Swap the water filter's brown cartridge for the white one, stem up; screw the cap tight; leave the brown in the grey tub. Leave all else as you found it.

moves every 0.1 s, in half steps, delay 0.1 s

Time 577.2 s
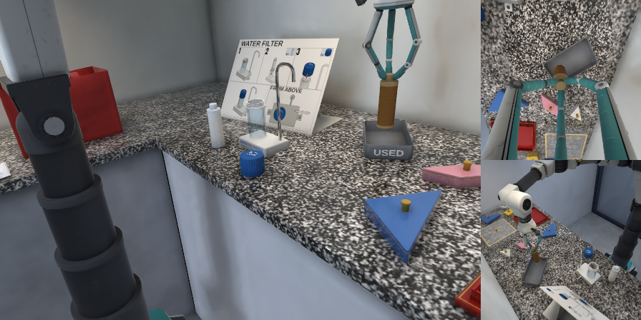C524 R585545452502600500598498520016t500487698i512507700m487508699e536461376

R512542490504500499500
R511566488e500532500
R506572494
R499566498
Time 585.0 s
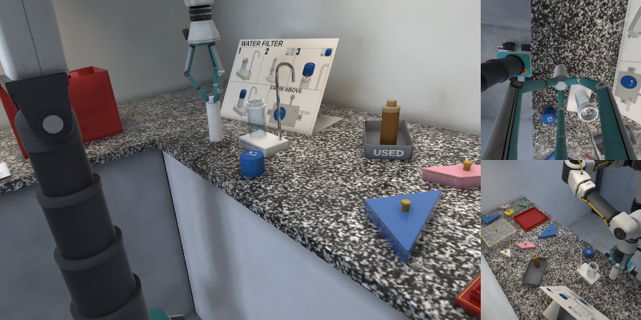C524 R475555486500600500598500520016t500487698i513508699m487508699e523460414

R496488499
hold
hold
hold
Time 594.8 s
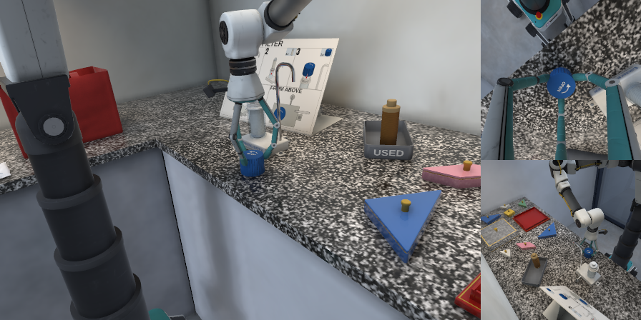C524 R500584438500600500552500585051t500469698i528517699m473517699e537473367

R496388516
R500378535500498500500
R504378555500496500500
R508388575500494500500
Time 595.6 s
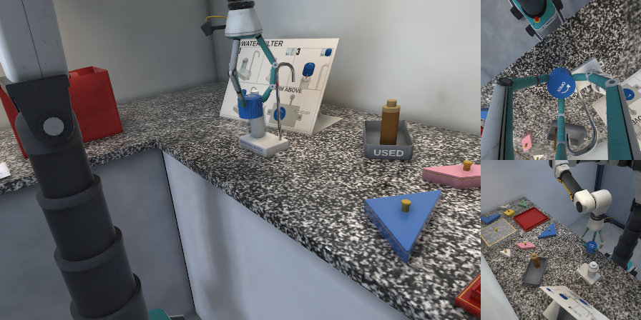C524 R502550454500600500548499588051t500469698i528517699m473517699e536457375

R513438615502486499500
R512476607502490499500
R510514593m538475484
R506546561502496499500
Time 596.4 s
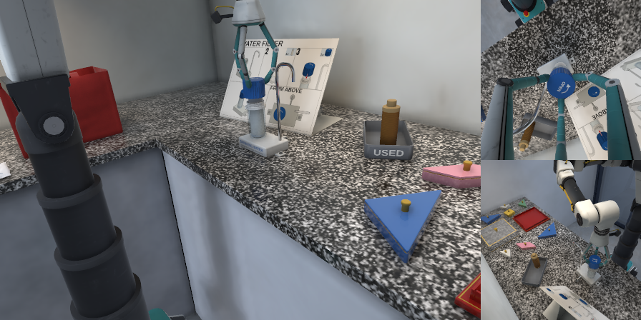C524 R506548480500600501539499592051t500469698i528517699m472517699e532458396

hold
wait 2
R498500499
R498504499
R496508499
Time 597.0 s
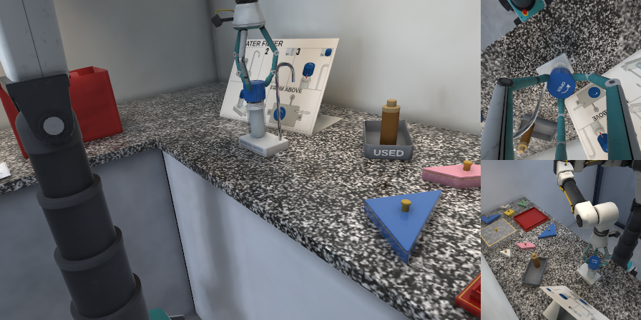C524 R506549480500600502539498592051t500469698i528517699m472517699e532459396

R496508501
R496510501
R496508501
R496506499
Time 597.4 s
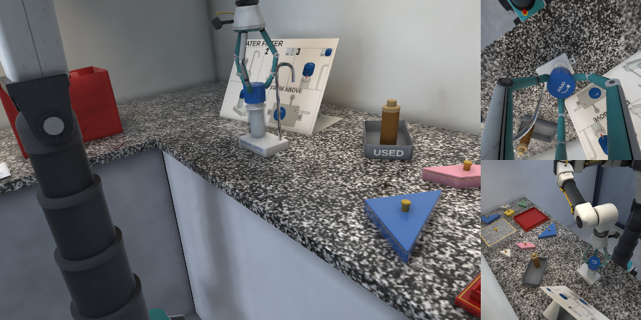C524 R506551480500600502539498592051t500469698i528517699m472517699e532460396

hold
hold
R498502501498510499500
R496500501496522499500
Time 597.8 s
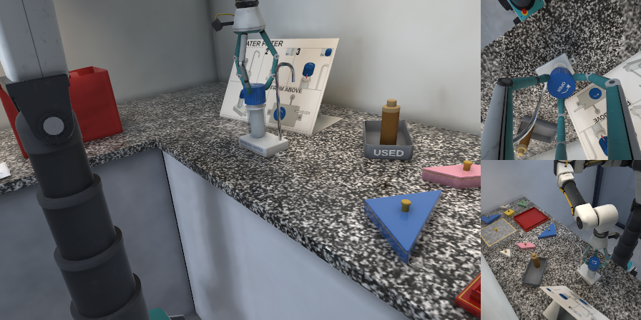C524 R506552480500600502539498592051t500469698i528517699m472517699e532460396

R496500501496542501500e497496509
R496502501498560501500
R496502499500588500500
R496502499500612500500
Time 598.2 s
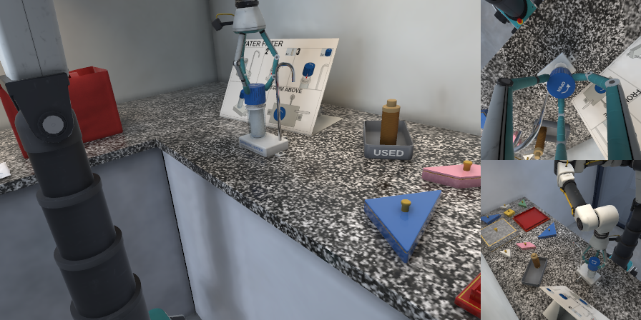C524 R506552480500600500561500579051t500469698i528517699m473517699e531459398

R496500499500630500500
R496500501500638500500e499496502
R496500501500640500500
R496500501500642500500
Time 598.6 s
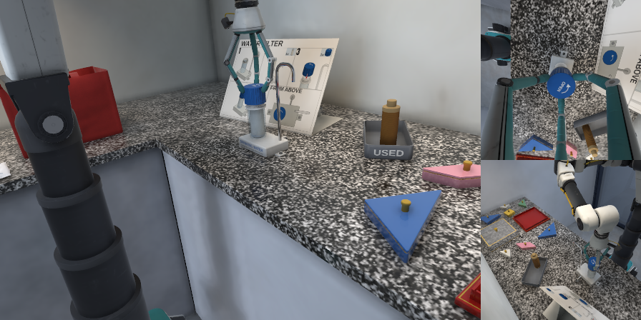C524 R506552480501600500598499520051t500469698i528517699m473517699e531459398

R496500501501642502500
R496500501502642501500e501492496
R496500499502640499500
R496500499500640500500i461476484m537474484
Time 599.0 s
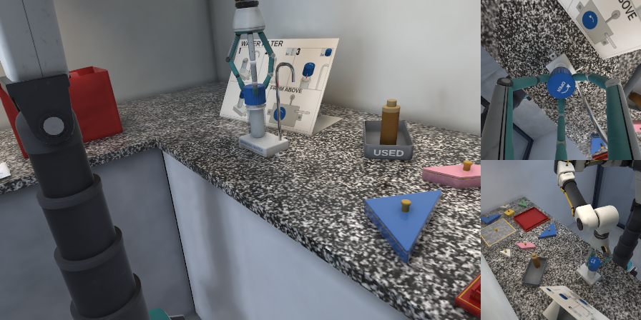C524 R506552481500600500588500452051t500469698i528517699m473517699e531458398

R496500501500640500500
R496500501501640502500
R496500501502640499500
R496500501502640499500e499490502
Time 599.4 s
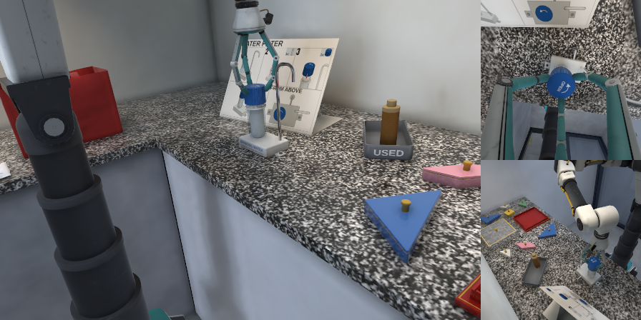C524 R506552481500600500518500402051t500469698i529516699m473517698e531456399

R498500501500640500500
R498500501500640500500
R498500501500640500500
R498500499502640499500
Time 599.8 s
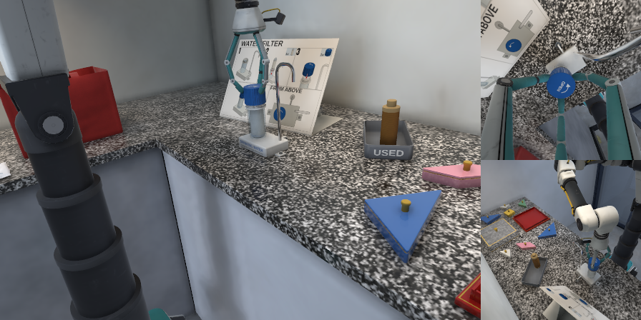C524 R506552481500600500442500418051t500468698i529516699m473517698e530455399

R498500499502640499500e499490498
R498500499502640499500
R498500499500640500500
R498500499500638500500
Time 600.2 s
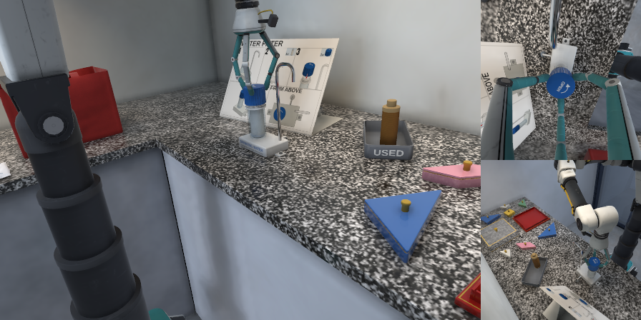C524 R506552480500600500401500484051t500468698i528516699m472516698e530453399

R498500499500620500500e498488501
R498498499500596500500
R498498499500560500500
R498498499500532500500
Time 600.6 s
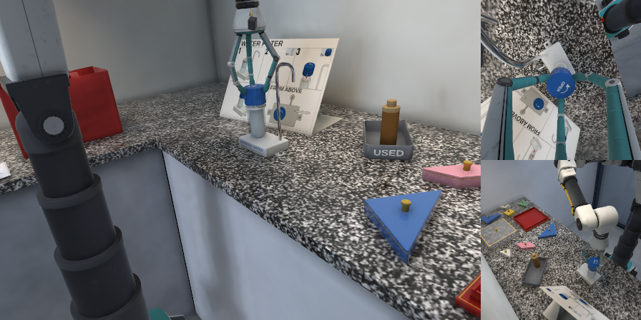C524 R506552480500600500412500547051t500468698i528516699m472516699e530451400

hold
hold
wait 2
R496498499499498498500t500515496i480488494m519487494
Rt500499500i500500501m500500501
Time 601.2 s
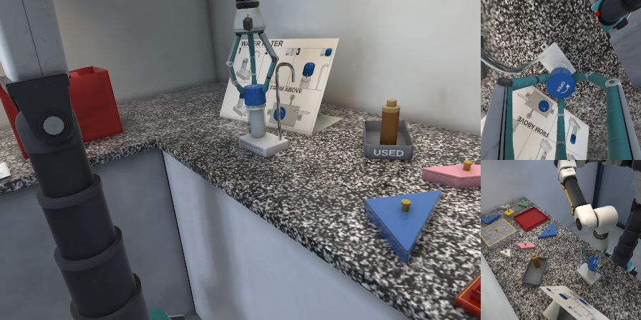C524 R506552480500600500416500555051t500468698i528516699m472516699e530450400

R496498499499494498500i501500500m499500500
R498498501500490500500t500499500i501501500m499501500
R498498501500470500500t500499500i502501500m499501500
R498498501500448500500t500498500i502501500m499501500
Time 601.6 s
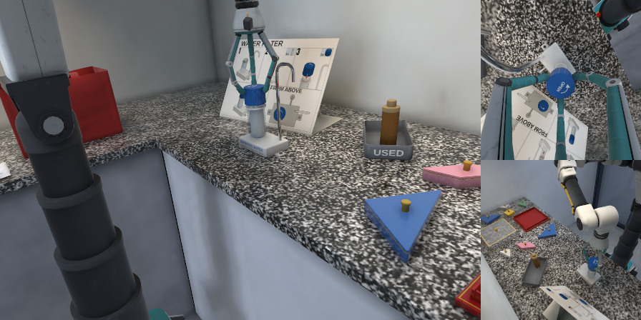C524 R506552480500600500415500553056t500466698i529518699m470517699e529450400

R496498501500414500500t500497500i503501500m498502500
R496498501500388500500
R496498501499370498500i502501500
R496498501499364498500t500498501m499500500e502512499
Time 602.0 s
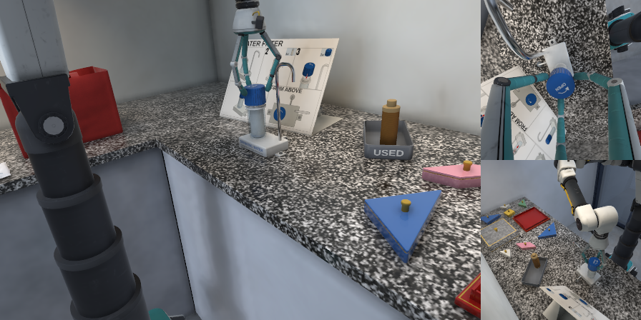C524 R506552480500600500401500514062t500463698i532519699m468519699e530452399

R496498501499362498500i501500500m499500500
R496496501500360500500i501500500
R497496503500360500500
R496498501500360500500
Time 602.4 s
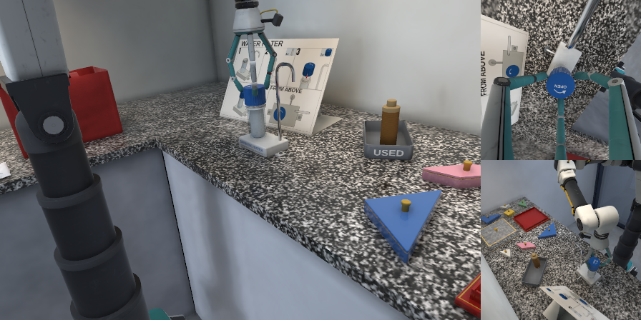C524 R506552480500600500420500440064t500461699i533519699m467519699e530454399

R496498501500360500500e501506498
R496498499500360500500
R496496501499360498500
R496498499499360498500
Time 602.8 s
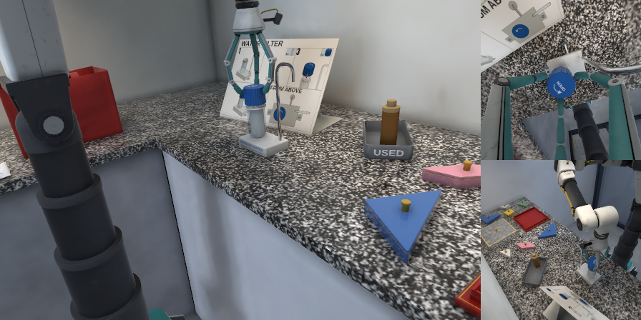C524 R506552481500600500487500401065t500461699i534519699m467519699e530455399

R496498499500358500500
R498498499500358500500
R498498499500360500500
R496498499500360500500e501506498
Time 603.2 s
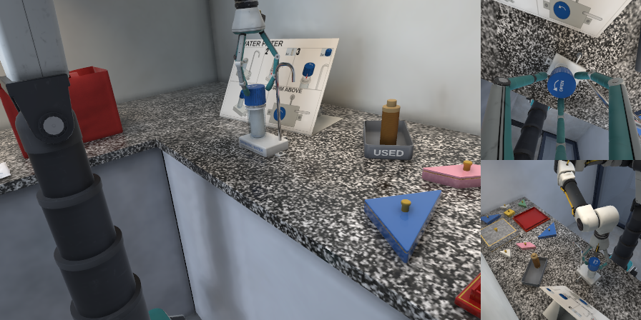C524 R505552481500600500562500422065t500461699i534519699m467519699e531457398

R496498499499360498500
R496498501499360498500
R498498499500360500500
R498500499498360501500
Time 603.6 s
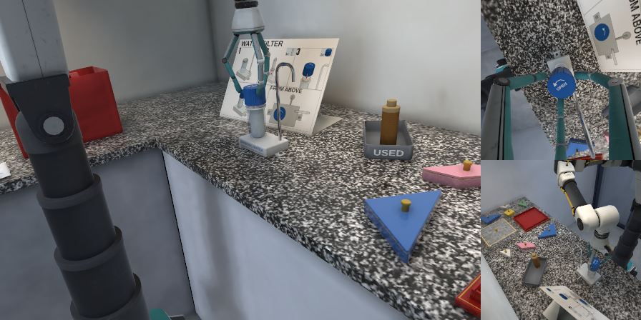C524 R505552480500600500599500489065t500461699i534519699m467519699e531458398

R498498501500360500500
R498498501500362500500
R498498501499380498500e500502500
R498498499499404498500
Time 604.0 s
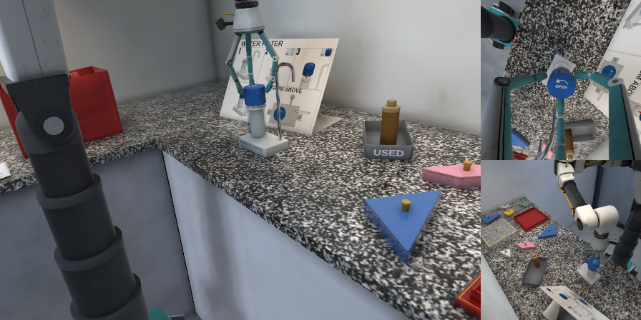C524 R505552480500600500577500563065t500461699i534519699m467519699e531460397

R496498501500440500500
hold
R496498501500488500500
R498498499
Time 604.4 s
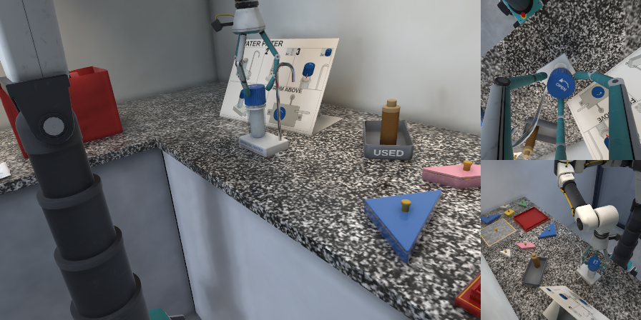C524 R505552480500600500544500590065t500461699i534519699m467519699e531460397

hold
hold
R496498501500502500500t500505500i496498500m504498500
R496498501500504500500
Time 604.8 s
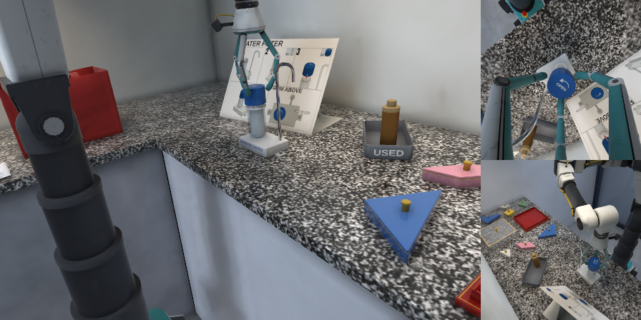C524 R506552480500600500543500590064t500461699i534519699m467519699e531460397

R496498501500506500500t500505500i496498500
R496498501500508500500t500505500i496498500m500500501
R496498499500512500500t500505500i496498500
R498498499500520500500t500501500i499499500m502499500
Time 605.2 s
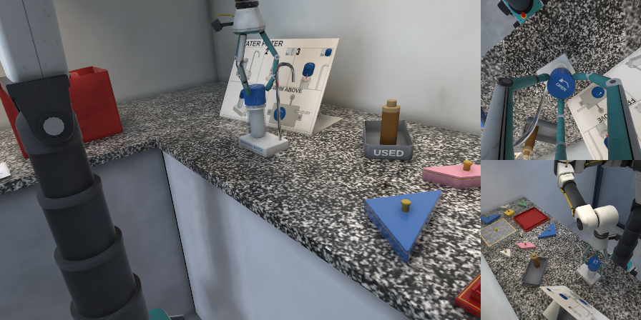C524 R505552480500600500546500589056t500467700i530517699m468518700e531460397

R498498501500542500500t500512497i484491496m517490496
R498498501500564500500t500524493i469482490m531482490
R496498501500594500500t500532489i458477483m539477484
R496498501500614500500m538478485e499492502
